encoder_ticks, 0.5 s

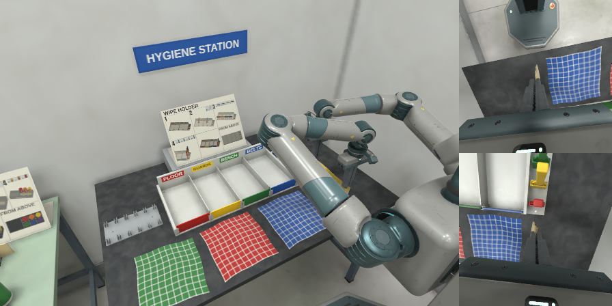R joints 104 15 -95 91 -77 89 73, 606 -3 189, 0 -1 -100, 4 -100 1, 3. L joints 111 14 -95 125 -73 79 -70, 400 -11 189, 0 0 -100, -3 100 0, 2. Torso joints 665. Base. Camera -182 724 982, 75 -28 -60, -37 -93 -4
3226,2220,970,3079,1169,3061,2875,3,3313,2212,968,3466,1221,2945,1247,2,665,0,0,2048

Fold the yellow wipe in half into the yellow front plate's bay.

3226,2227,971,3085,1169,3060,2874,5,3314,2204,968,3461,1222,2946,1249,1,665,1,95,2054
